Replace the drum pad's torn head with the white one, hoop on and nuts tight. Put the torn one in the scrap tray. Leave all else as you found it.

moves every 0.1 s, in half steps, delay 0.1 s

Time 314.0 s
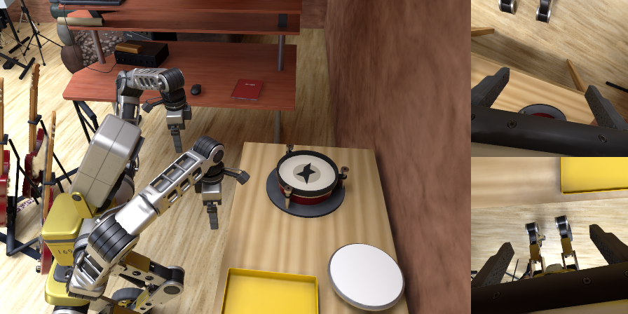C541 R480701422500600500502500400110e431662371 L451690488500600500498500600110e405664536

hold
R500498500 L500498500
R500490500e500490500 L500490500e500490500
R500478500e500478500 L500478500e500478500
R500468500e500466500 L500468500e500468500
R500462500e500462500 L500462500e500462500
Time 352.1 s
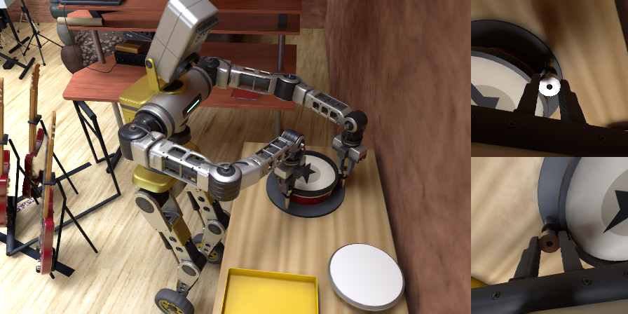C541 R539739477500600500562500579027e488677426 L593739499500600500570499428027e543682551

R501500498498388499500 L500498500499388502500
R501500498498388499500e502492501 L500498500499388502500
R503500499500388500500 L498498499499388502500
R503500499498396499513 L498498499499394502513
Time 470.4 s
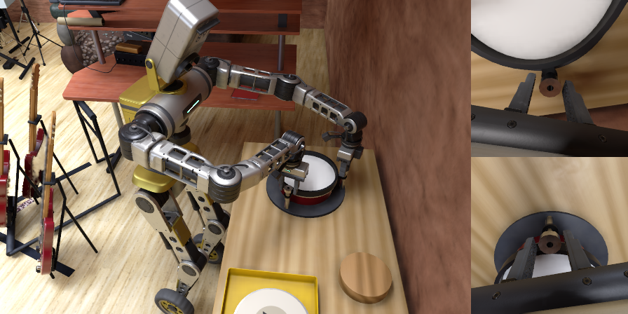C541 R539740477500600500410500543040e488679426 L593740499500600500553500585040e543682551

R500500500500414500500 L500502500500414500500
R500498500500394500500 L500502500500394500500
R500500500500390500500 L500500500500388500500
R500500500500388500500e502492501 L500498500500388500500
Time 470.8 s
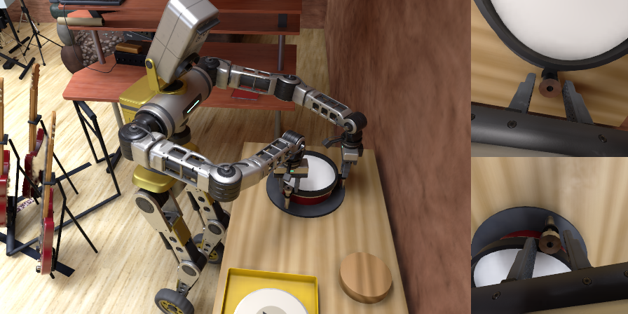C541 R539740477500600500400500493040e488678427 L593741499500600500504500600040e543682551

R500500500500388500500 L500500500500388500500
R500498500500388500500 L500500500500388500500
R500500500500388500500 L500500500500388500500e497512498
R500500500500388500500 L500500500500390500500
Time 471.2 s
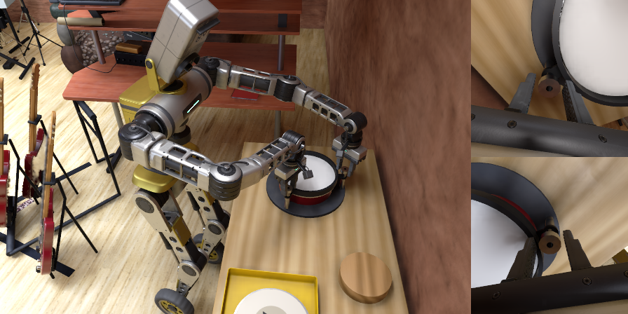C541 R539740477500600500437500422040e488677427 L593740499500600500429500570040e543683551

R500500500500388500500e502492501 L500502500500390500500
R500500500500390500500 L500500500500388500500
R500500500500390500500 L500500500500388500500
R500500500500388500500 L500500500500388500500
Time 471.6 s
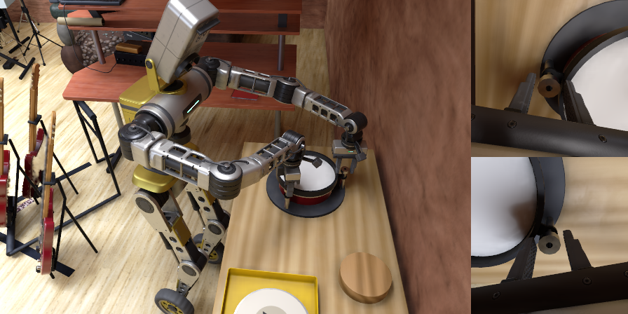C541 R539740477500600500514500401040e489676427 L593740499500600500400500496040e542685550

R500500500500388500500e502492501 L500500500500388500500
R500500500500388500500 L500500500500390500500
R502500501500388500500 L500500500500390500500
R500500500500388500500 L500500500500388500500
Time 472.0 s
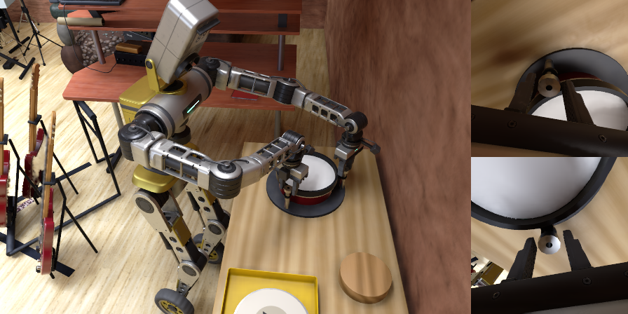C541 R539740477500600500582500443040e489675427 L593740499500600500434500425040e542686550

R500500500500390500500e500496500 L500500500500388500500
R500500500500390500500 L500500500500388500500
R500500500500388500500 L500500500500388500500
R500500500500388500500e500496500 L500500500500390500500
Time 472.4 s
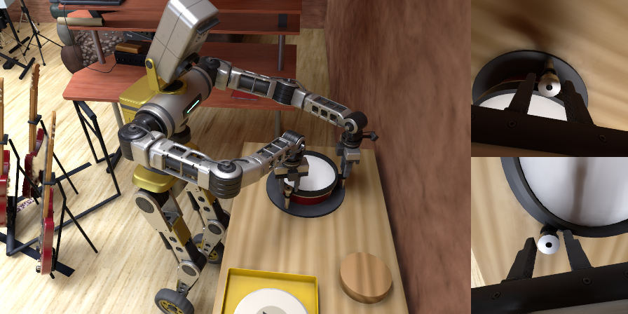C541 R539740477500600500598500520040e489675427 L593740499500600500511500401040e542686550

R500500500500388500500 L500500500500390500500
R500500500500388500500 L500500500502388501500
R500502500500390500500 L500502500502388501500
R501500498501390498500e499494497 L500500500500388500500
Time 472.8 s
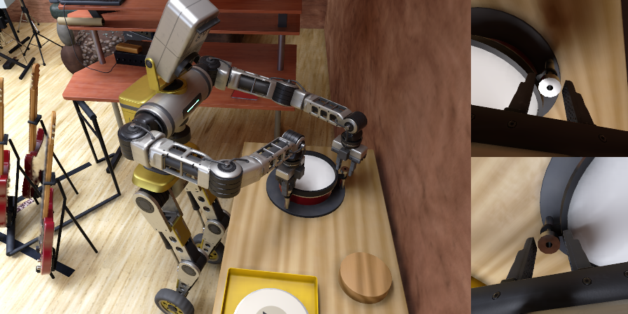C541 R539740477500600500551500586040e489675427 L593740499500600500580500440040e542687549

R500500500500388500500 L500500500500388500500
R500498500500388500500 L500498500500388500500
R499500502500396500478 L500500500500396500478
R500500500500432500500 L500502500500432500500
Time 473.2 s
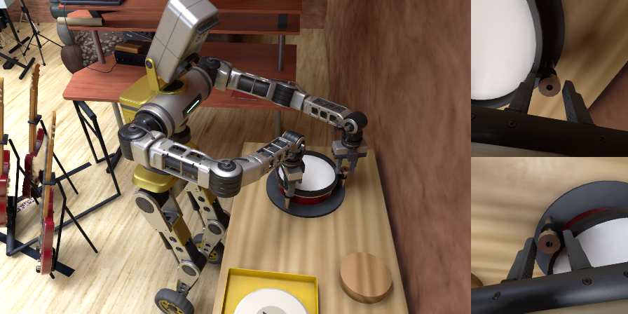C541 R539740477500600500472500596040e489675427 L593740499500600500598500518040e541689549

R500500500500472500500 L500502500500472500500
R500500500500494500500
hold
hold
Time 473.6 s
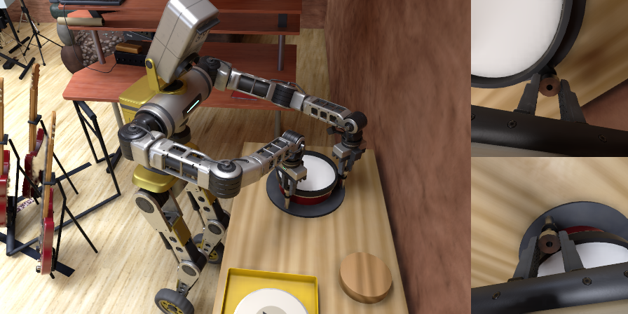C541 R539740477500600500444500583028e489675427 L593740499500600500588500547027e541689549

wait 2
R500500500500546500500e500494500 L498502499500546500500e499504497
R500500500500592500500 L498502499500592500500
R500500500500610500500 L498502499500612500500
R500500500500612500500e500500500 L500502500500614500500
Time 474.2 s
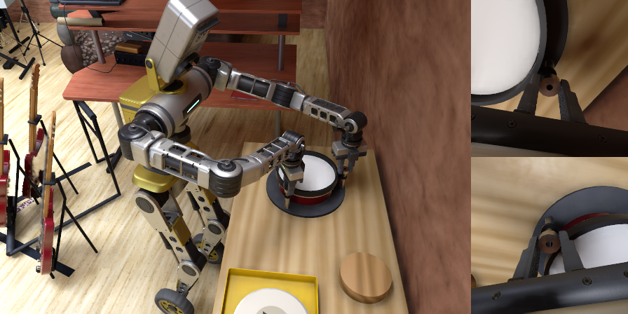C541 R539740477500600500484500599028e489674427 L593740499500600500600500507027e541689549

R500500500500612500500 L500502500500614500500
R500500500500612500500 L500502500500614500500
R500500500500612500500e500500500 L500502500500614500500
R502500501500614500500 L500502500500614500500
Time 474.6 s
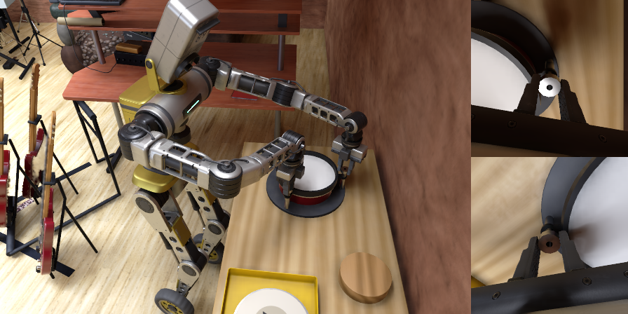C541 R539740477500600500561500579028e489675427 L593740499500600500572500430027e542688549

R502502501500614500500 L500502500500614500500
R502502501500612500500e498502499 L500502500500614500500
R502502501500612500500 L501502498500614500500
R502502501500612500500 L501502498500614500500
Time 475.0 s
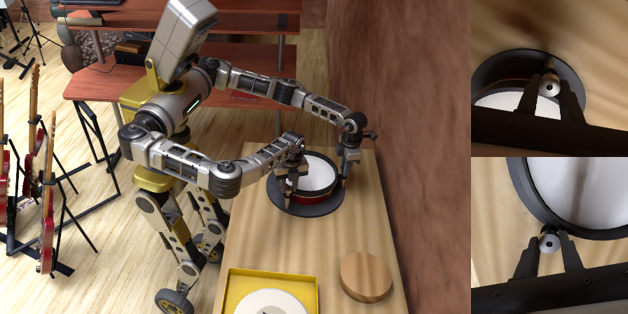C541 R539740477500600500600500508028e489675427 L593740499500600500496500400027e542686550

R502502501500614500500e498502499 L501502498500614500500
R502502501500614500500 L501502498500614500500
R503502502500612500500 L499502497500614500500
R503502502501612498500e500500500 L499502497500614500500
